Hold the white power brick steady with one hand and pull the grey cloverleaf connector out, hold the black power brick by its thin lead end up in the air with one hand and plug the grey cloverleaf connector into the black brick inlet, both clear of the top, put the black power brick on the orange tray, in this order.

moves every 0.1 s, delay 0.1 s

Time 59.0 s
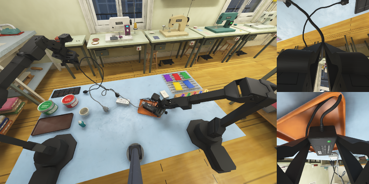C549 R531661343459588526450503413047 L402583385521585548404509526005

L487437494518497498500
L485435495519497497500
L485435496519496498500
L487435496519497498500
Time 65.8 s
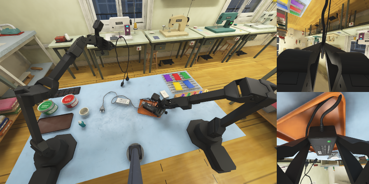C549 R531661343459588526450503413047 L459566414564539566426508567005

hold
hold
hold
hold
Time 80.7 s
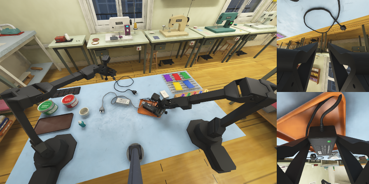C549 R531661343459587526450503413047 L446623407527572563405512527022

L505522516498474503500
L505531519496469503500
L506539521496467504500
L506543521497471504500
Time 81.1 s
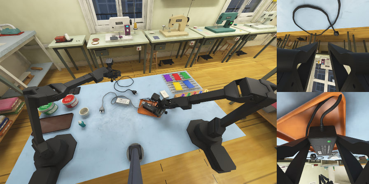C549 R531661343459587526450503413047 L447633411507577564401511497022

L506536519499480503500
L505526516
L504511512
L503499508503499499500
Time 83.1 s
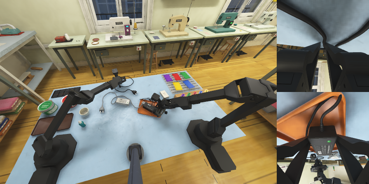C549 R531661343459587526450503413047 L444665424478578558408503460006

hold
hold
hold
L494490500502500497500
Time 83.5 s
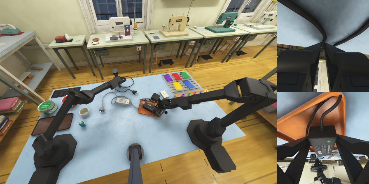C549 R531661343459587526450503413047 L444665424478578558408504460005

L489474497504502497500
L480469491503505497500
L471468486502508498500
L467469486503511497500
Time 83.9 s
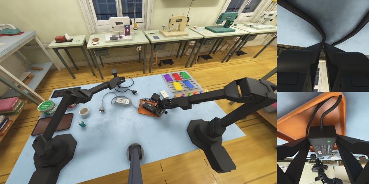C549 R531661343459587526450503413047 L442664422480578559407505462005

L465471486504513496500
L465475487504515496500
L465477488504518497500
L465478489505521497500
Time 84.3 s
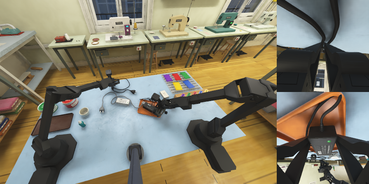C549 R531661343459587526450503413047 L432662416489580560403506475005

L467479489505522496500
L472479492505519496500
L476480495505516496500
L481480497505513496500
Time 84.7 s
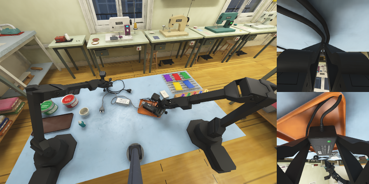C549 R531661343459587526450503413047 L421662411505579561400506500005

L484480499505512496500
L484480499505510496500
L482481499504510496500
L482482498504510495500
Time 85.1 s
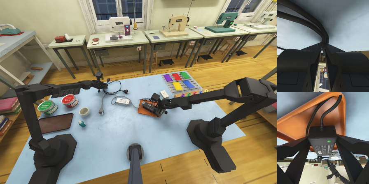C549 R531661343459587526450503413047 L415662409516579559402506518005

L482482497503510495500
L482483496503509495500
L482483496502509495500
L481484496503510496500
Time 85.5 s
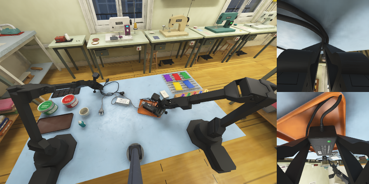C549 R531661343459587526450503413047 L409662407526578557406507533005

L480485497503510496500
L479488499503510496500
L480492501502510497500
L484493502
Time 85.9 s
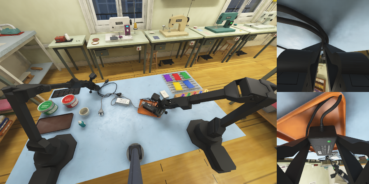C549 R531661343459587526450503413047 L404662405535577553412509546005

hold
L497494505502501499500
hold
L498494505
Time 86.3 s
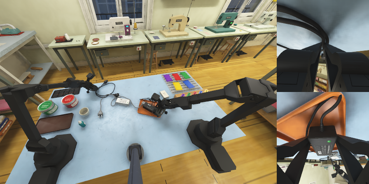C549 R531661343459587526450503413047 L401661404540576551414511551005

L499494506502501499500
L501493512502505499500
L505492520503511499500
L510492528504518499500
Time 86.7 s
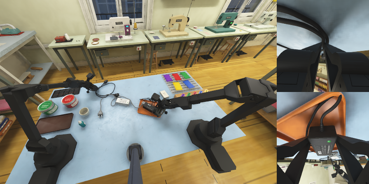C549 R531661343459587526450503413047 L401661405541576551415511552005

L514493532504523499500
L520493532504527499500
L525493530504529499500
L529494526504530499500
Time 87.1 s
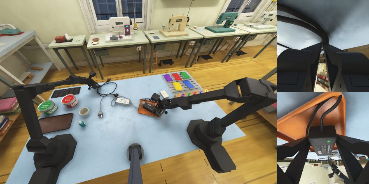C549 R531661343459587526450503413047 L405661413552574542429511569005

L531494521504530499500
L535496515504529499500
L539497511504529499500
L544498506504527499500
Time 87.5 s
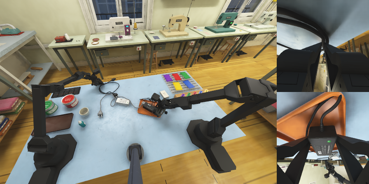C549 R531661343459587526450503413047 L413660421564572526453510588005

L546499502504526499500
L544500499503522499500
L540501496502518499500
L533501494
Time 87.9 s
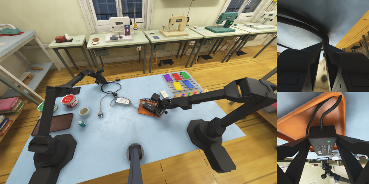C549 R531661343459587526450503413047 L421660423570570512476507597005

hold
hold
hold
L512484497503502499500
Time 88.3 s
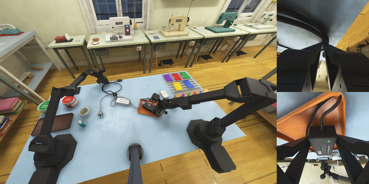C549 R531661343459587526450503413047 L424660424571570508482506598005

L504469498505501499500
L503466492506504498500
L504465487506507498500
L503469487
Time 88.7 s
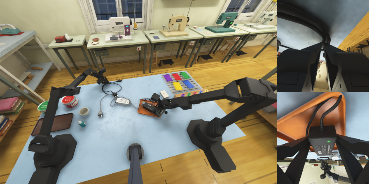C549 R531661343459587526450503413047 L425660422571570507484507598005

L503476488
L503478493505501499500
L503477499505500499510
hold
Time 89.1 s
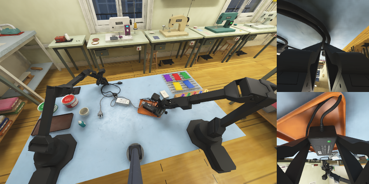C549 R531661343459587526450503413047 L425659417572569504489506599005

hold
hold
L503473503
L504464499505502500500
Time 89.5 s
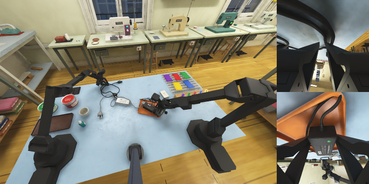C549 R531661343459587526450503413047 L425659417572569504489506599015

L507454494506505501500
L513443486509514505500
L520438478512524509533
L526442471515534512500
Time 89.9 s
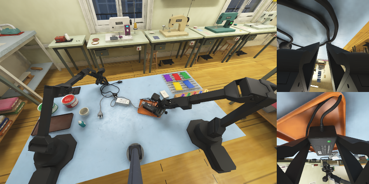C549 R531661343459587526450503413047 L426654414571571502493505600015

L531447465516540515500
L533457461516542516500
L533465458516542517500
L533475457515542516500
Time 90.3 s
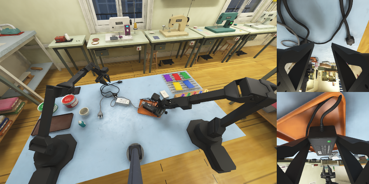C549 R531661343459587526450503413047 L433646403556581484533496594042

L531482459513539516500
L526487467511531512500
L519489476509521508500
L510486488507511504500
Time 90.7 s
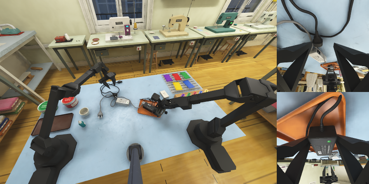C549 R531661343459587526450503413047 L444646390531591473571496570048

L503483497
hold
hold
hold
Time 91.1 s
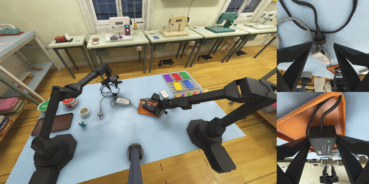C549 R531661343459587526450503413047 L446648386524593473578499563048

L499486501504493498487
L497493499503486498500
L495500499503482499500
L495504499502483499500
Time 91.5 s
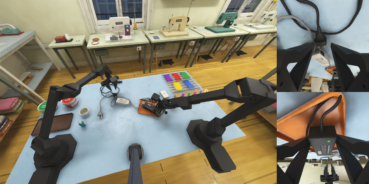C549 R531661343459587526450503413047 L446650385525593474572500569035

L496513499502488499500
L498518498501493499500
L499514500
L500507501502498499465
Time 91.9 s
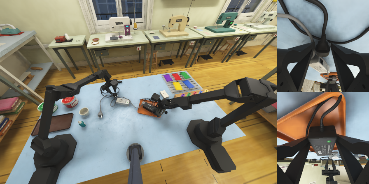C549 R531661343459587526450503413047 L444659384527593476563502578035

hold
L500498502
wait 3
L504490506501496499500
L508485509502492499500
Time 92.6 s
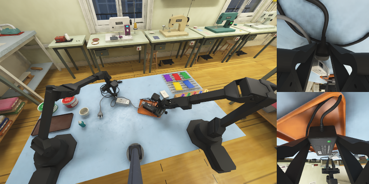C549 R531661343459587526450503413047 L444661384528593477562501578024

L513482514501484499500
L517481516501478499500
L520484517501473500500
L520487517501471500500
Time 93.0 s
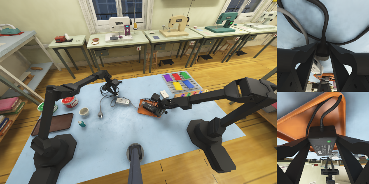C549 R531661343459587526450503413047 L446659386530593480550503587024

L519489517501470500500
L518492517501470501500
L517494517501470501500
L517497516501472500500
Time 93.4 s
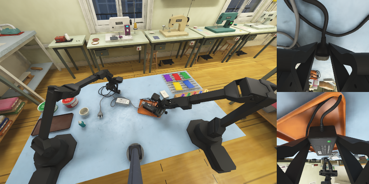C549 R531661343459587526450503413047 L451658390533594489517506598024

L516498514501479500500
L513499511502487499500
L510497508
hold
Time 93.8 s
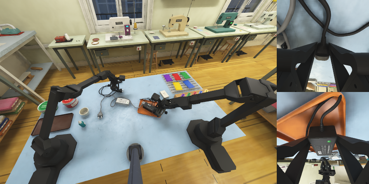C549 R531661343459587526450503413047 L454660393533594496490508599024

hold
L506492504502499499500
hold
L505492503
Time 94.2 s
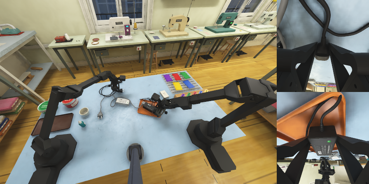C549 R531661343459587526450503413047 L455661394533594497488508599024

hold
R497495502501500501512 L504492502502500499516
hold
hold
